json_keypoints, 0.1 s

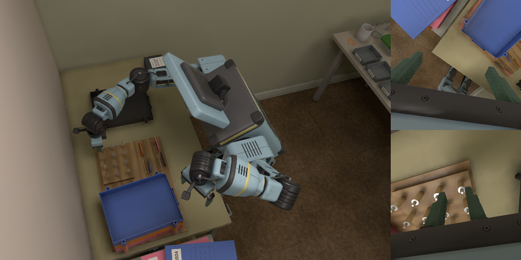R 660 -117 103, 1 -1 -100, -8 -100 1, 32. L 357 371 431, 0 0 -100, 45 -89 1, 110. Base. Camera 616 827 1611, -24 -50 -83, -94 32 8
{"right": {"points": [659.0, -116.3, 222.8, 661.9, -91.0, 102.6, 657.8, -143.3, 103.0]}, "left": {"points": [356.4, 371.6, 551.3, 386.2, 313.0, 431.7, 327.4, 429.0, 430.9]}, "base": [0.0, 0.0, 0.000]}

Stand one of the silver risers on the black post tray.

{"right": {"points": [658.5, -117.9, 219.8, 661.5, -92.6, 99.6, 657.5, -144.8, 99.9]}, "left": {"points": [357.3, 371.6, 551.3, 387.0, 313.1, 431.7, 328.4, 429.1, 431.0]}, "base": [-0.1, -0.1, 0.000]}
